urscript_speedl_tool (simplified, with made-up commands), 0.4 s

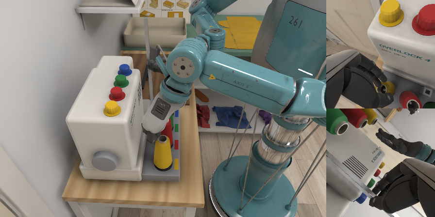R -33 340 582, -100 3 2, -2 2 -100, 5, tips 16 35 125, 22 55 126, 4 55 126. L -12 422 412, 7 85 52, 57 -46 68, 24, tips 15 -27 124, 21 -66 126, 4 -67 125. Base. Camera 624, 0 66 75, 100 0 0

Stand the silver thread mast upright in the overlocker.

right: speedl(in_tool([0.072, 0.140, 0.001, 0.00, 0.00, 0.00]), a=5)
right: rq_move(255)
right: set_thumb([0.000, 0.000, 0.000])
right: set_index([0.000, -0.003, 0.000])
right: set_middle([0.000, 0.000, 0.000])
left: speedl(in_tool([0.000, 0.000, 0.000, 0.00, 0.00, 0.00]), a=5)
left: rq_move(190)
left: set_thumb([0.000, 0.000, 0.000])
left: set_index([0.000, 0.000, 0.000])
left: set_middle([0.000, 0.000, 0.000])
set_base([0.000, 0.000, 0.000])
